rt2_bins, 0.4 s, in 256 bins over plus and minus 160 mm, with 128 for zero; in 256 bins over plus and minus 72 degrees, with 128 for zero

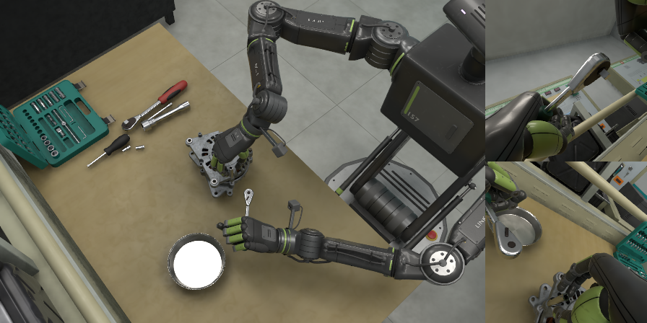R 523 -269 897, 2 1 -100, 95 -30 1, 20, tips 15 30 125, 24 64 125, 6 65 125, -10 40 66, -21 39 59. L 665 -146 913, 74 -58 -34, -21 28 -94, 0, tips 26 -67 106, 21 -44 62, 5 -40 64, -10 -36 59, -18 -33 50. Camera 855 181 1968, -30 -37 -88, -76 65 -1

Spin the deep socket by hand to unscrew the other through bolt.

0 129 129 128 129 128 66 203 128 128 128 128 128 128 128 128 128 128 128 128 128 128 128 128 128 128 128 128 128 255 128 128 128 128 128 128 128 128 128 128 128 128 128 128 128
